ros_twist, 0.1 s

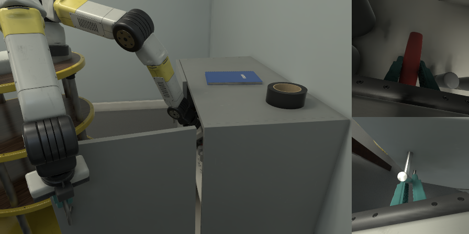R 588 -111 672, -46 11 -88, 23 97 0, 12. L 599 542 496, 38 46 -81, 70 -71 -7, 36. Camera 1101 -267 1114, -60 67 -44, 75 66 -2

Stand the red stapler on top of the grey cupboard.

right_twist: {linear: {x: 0.000, y: 0.000, z: 0.000}, angular: {x: 0.00, y: 0.00, z: 0.00}}
right_gripper: {position: 0.000}
left_twist: {linear: {x: 0.015, y: 0.043, z: 0.059}, angular: {x: 0.18, y: -0.08, z: 0.14}}
left_gripper: {position: 0.026}
